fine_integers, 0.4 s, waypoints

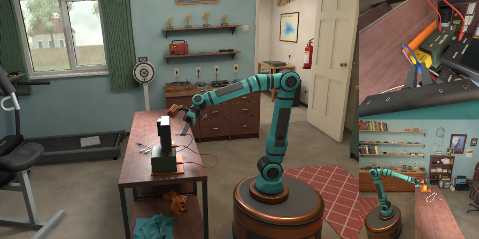R 630 78 129, 52 53 -67, 11 74 67, 12. Base. Camera 769 1656 734, -7 -95 -31, -99 9 -5
63023,7775,12932,4039,24795,9113,1158,0,0,0

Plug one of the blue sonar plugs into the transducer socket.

60061,12972,6475,3036,24992,10257,30,-7,-4,-1
